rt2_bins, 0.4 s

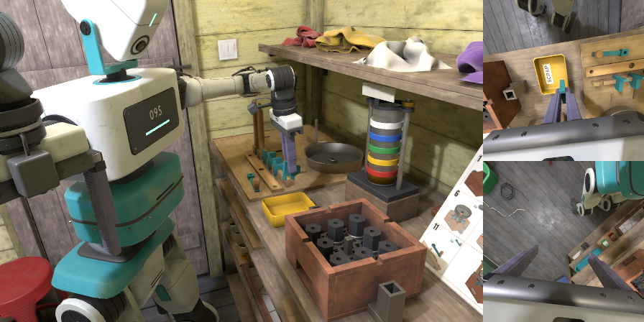R 240 -400 1137, 0 0 -100, 34 94 0, 128. L 387 278 978, 8 5 -100, -53 84 0, 11. Base. Camera 557 -632 1403, -30 87 -40, 95 30 -7

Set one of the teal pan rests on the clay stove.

0 128 128 128 128 128 128 0 144 58 151 132 119 125 255 128 128 128
